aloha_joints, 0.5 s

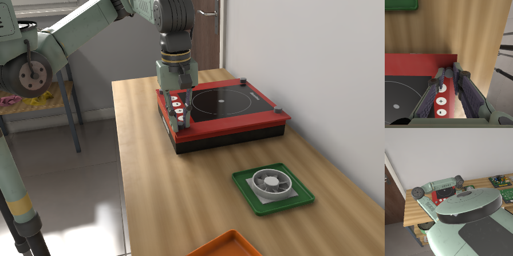R joints -13 110 79 124 68 88 8, 457 -305 87, 0 -1 -100, -87 49 0, 19. Torso joints 607. Base. Camera 15 -794 441, 61 62 -50, 70 -72 -3
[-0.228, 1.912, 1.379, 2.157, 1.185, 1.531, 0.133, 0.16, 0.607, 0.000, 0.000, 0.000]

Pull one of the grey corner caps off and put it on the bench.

[-0.228, 1.920, 1.361, 2.146, 1.167, 1.544, 0.140, 0.08, 0.607, 0.000, 0.000, 0.000]
